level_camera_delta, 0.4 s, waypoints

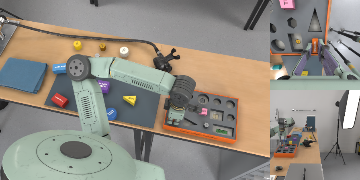R 134 941 365, 0 100 0, -23 0 -97, 17. Camera 1000, -2 89 46, 100 2 0

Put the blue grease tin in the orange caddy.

R500492500500500500513
